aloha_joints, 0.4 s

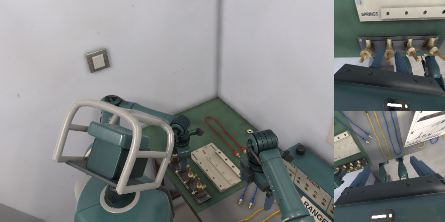R joints 99 22 -74 98 -78 108 -101, 413 -51 267, 0 0 -100, 0 -100 0, 110. L joints 61 77 -68 130 -98 90 -138, 329 306 74, -2 0 -100, -15 -99 0, 33. Torso joints 351. Base. Camera -5 -517 1096, 26 73 -64, 92 -39 -8
[1.061, 1.347, -1.183, 2.261, -1.710, 1.567, -2.403, 0.30, 1.735, 0.381, -1.292, 1.707, -1.365, 1.881, -1.761, 1.00, 0.351, 0.000, 0.000, 0.000]

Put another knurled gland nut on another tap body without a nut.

[1.123, 1.348, -1.127, 2.268, -1.625, 1.649, -2.399, 0.40, 1.734, 0.382, -1.292, 1.707, -1.365, 1.881, -1.762, 1.00, 0.351, 0.000, 0.000, 0.000]
